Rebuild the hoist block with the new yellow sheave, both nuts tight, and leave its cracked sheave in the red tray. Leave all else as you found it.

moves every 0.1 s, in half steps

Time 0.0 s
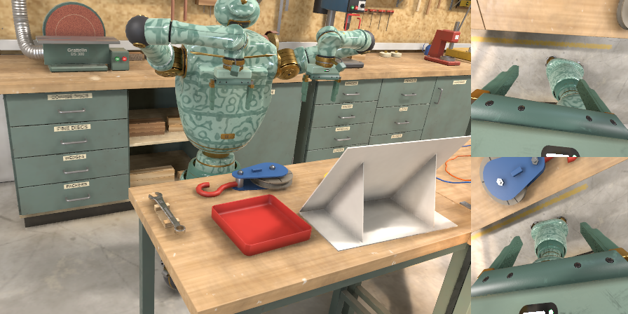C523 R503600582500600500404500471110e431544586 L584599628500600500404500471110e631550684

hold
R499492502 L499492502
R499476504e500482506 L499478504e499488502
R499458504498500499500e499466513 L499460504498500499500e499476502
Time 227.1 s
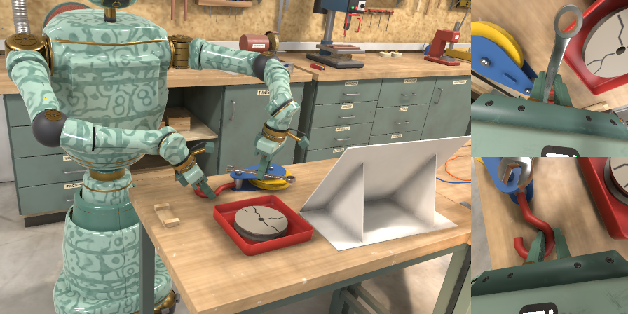C523 R494651529556580522536500407019e394594497 L529630527486599510455502411017e531565593

L538506508501530498500
L544514508501534498500
L538522508501530498500
L522530504499518497500
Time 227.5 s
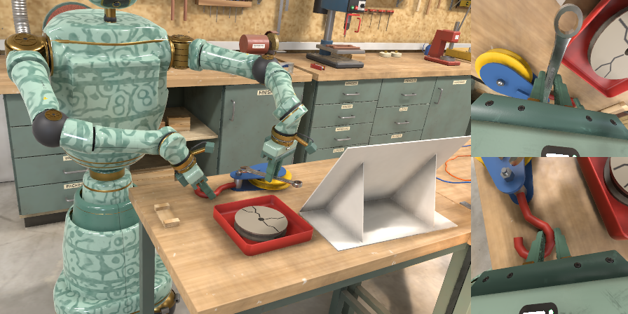C523 R494651529556580522536500407019e394594497 L537633528489599513436503423017e530568592

L507534503
L502524501
hold
hold
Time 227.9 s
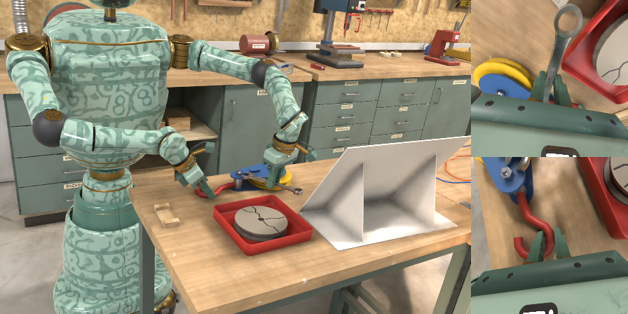C523 R494651529556580522536500407019e394594497 L538638528490599513434503425017e530570592

hold
L495498502e503492503
L490498503498500499500e504490506
L493498508498498499500
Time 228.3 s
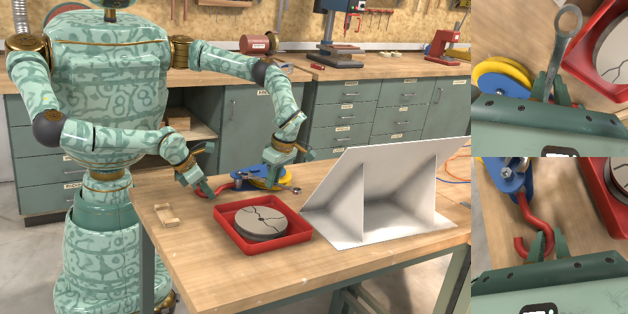C523 R494651529556580522536500407019e394594497 L537638529491599513434503425017e530569592

L499498513500494500500
L507500520500484500500
L510500525500474500500
L509500527500472500500
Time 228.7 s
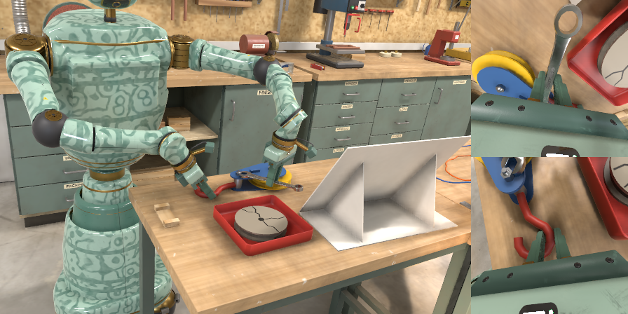C523 R494651529556580522536500407019e394594497 L538638532489599511441503419017e532568597

L506500524500478500500
L499500519502482501500
L497498514502486501500
L497498507
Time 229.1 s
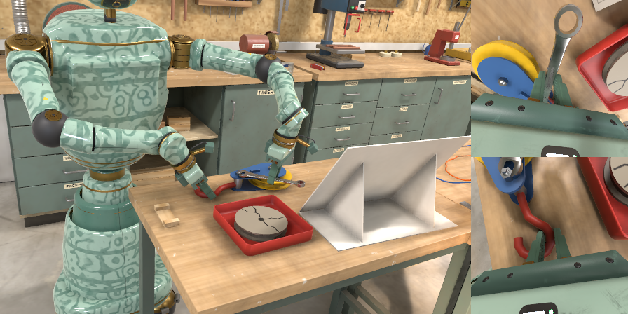C523 R494651529556580522536500407019e394594497 L538638536487599509457503410017e533568601

L499498504500498500500
hold
hold
L491498501
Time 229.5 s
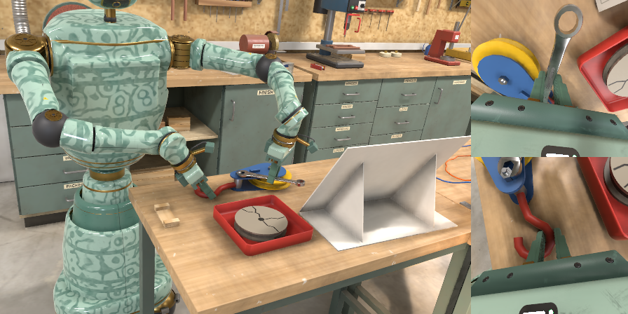C523 R494651529556580522536500407019e394594497 L538638537487599509458503409017e533568602

L482496497500504500500
L480496486500518500500
L480498473500534500500
L480500469500542500500
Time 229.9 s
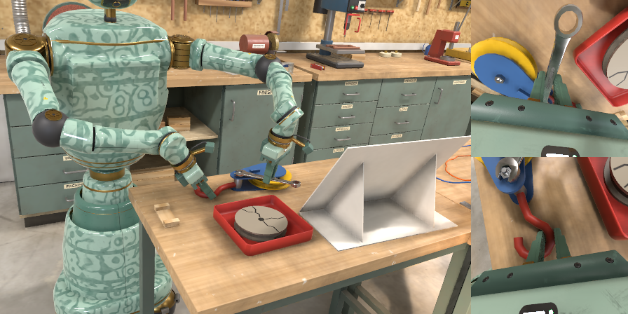C523 R494651529556580522536500407019e394594497 L535638534489599511447503415017e533568599

L476500467500546500500
L474500468500546500500
L471498469499546502500
L468498472499546502500
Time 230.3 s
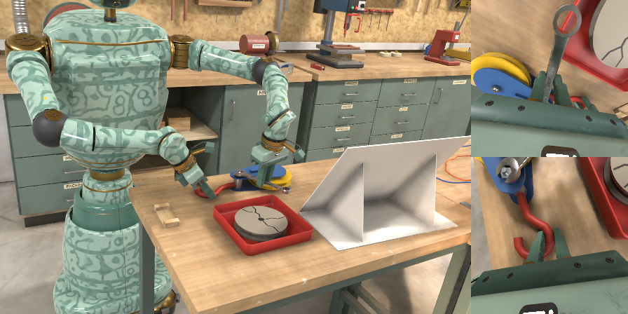C523 R494651529556580522536500407019e394594497 L530638529493599514424504435017e530569592

L465498474499548502500
L460500476499548502500
L460500480499546502500
L470500488499530502500
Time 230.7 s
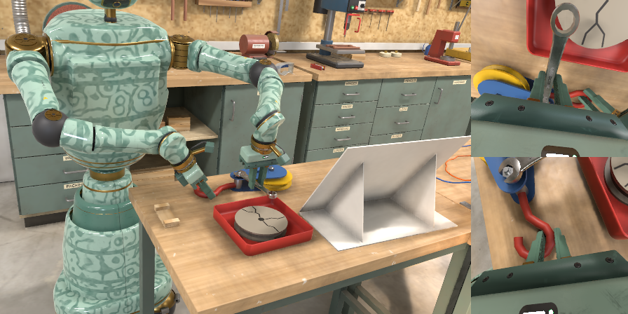C523 R494651529556580522536500407019e394594497 L525638524497599516409504458018e528570587

L481500495499514502500
hold
hold
L498500499499494502500
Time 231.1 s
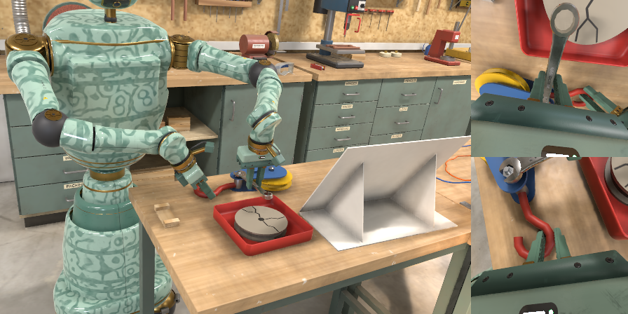C523 R493651529556580522537500407019e394594497 L524638524498599516406504466018e527570587

L506500500499484502500
L509500499499486502500
L510498495
L511498489
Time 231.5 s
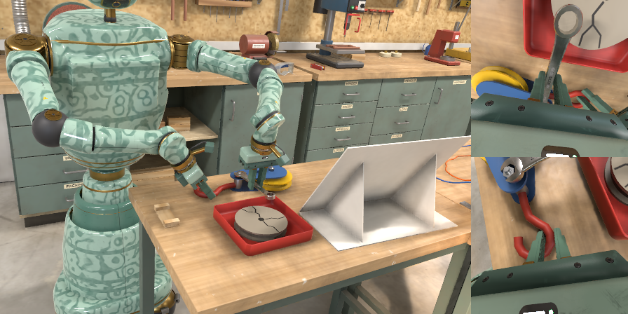C523 R493651529556580522537500407019e394594497 L525638523496599515409503459017e527571587

L512498485
L515500482
L515500482
L511500489
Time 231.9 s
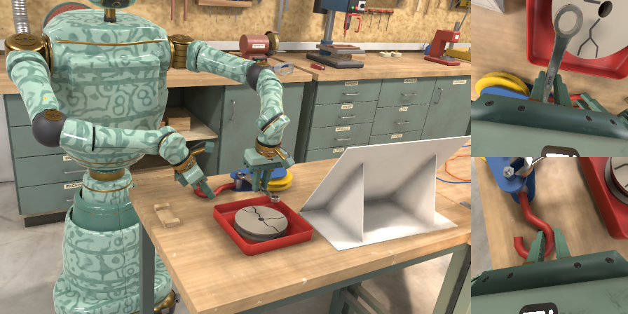C523 R493651529556580522537500407019e394594497 L528638520496599515409503458017e525571583

hold
L502498501
hold
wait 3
L503500499
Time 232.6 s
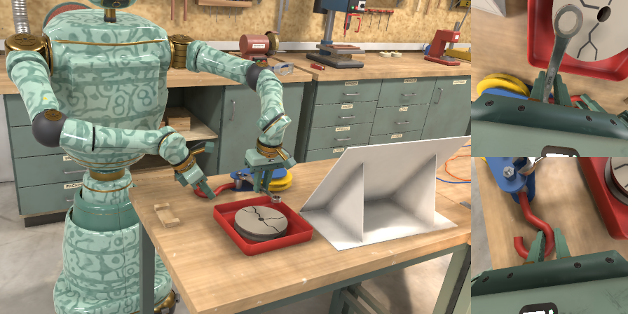C523 R493651529556580522537500407019e394594497 L529638519496599515409503458017e525571583

hold
hold
hold
R502504501500498500521 L498484499
R502500501 L496468499
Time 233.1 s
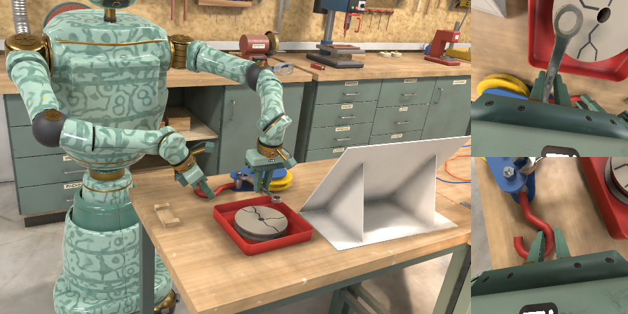C523 R494651529556580522537500407031e394594497 L529637519496599515409503458017e525571583

R502472501 L493460497
R496438500 L484462496502498501500
R476412489497504507500 L468468490
R454406476494508515500 L451478483
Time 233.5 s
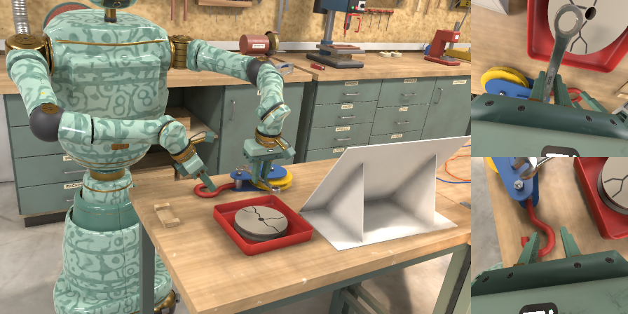C523 R492640528555581521536500407040e393588494 L525630518496599516409503458017e525567582

R423428460495510519500 L443484480502500501500
R400460448495510519500 L441486479503498503500
R386482441497510520500 L440490479
R385492438496510522500e415456465 L440496479501498503500
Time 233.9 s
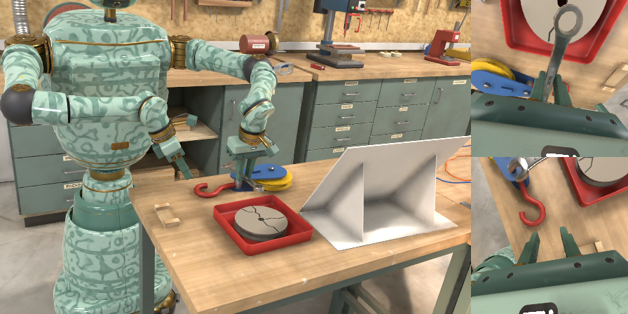C523 R473630517545588514529501404040e381576485 L513627513494598517410502457017e522565576

R383496437496510522500 L440498479501500503500
R382496439496510522500 L438498478501500503500
R382498439498510521500 L438498478
R382496439498510521500 L440498479501498503500
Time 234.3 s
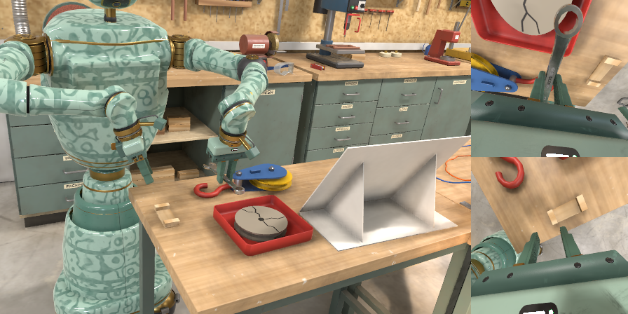C523 R449629504533594509522501402040e362569480 L500627509493598518410502457017e517564570

R382496439496510522500 L440498479
R382496439496510522500 L440498479501498503500
R383496437496510522500 L440500479
R380496439498512521500 L440504479504500501500
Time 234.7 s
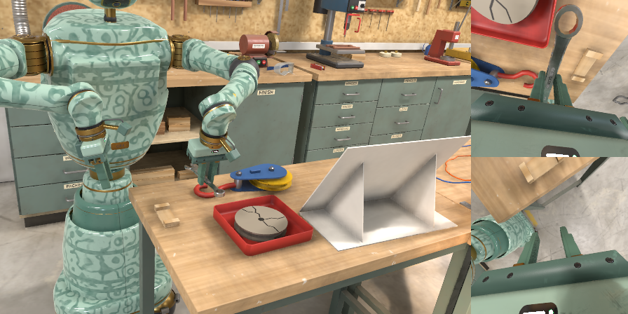C523 R428628493522598505515501401040e342564480 L489627504491598519411501455017e510564564

R382496439497512520500 L443514480504500501500
R382496439496510522500 L449526482501498503500
R382496439496510522500 L455534485
R389494442497510520500 L460534487501500503500
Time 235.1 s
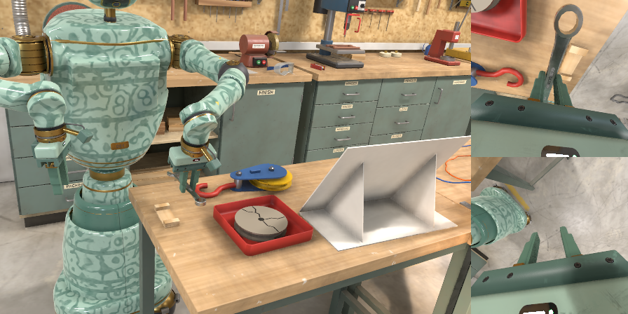C523 R403627480508600501508501400040e325562485 L478631500490597521411500455017e503568558

R428496464499506514500 L473520492
R471500487
L502500501
hold
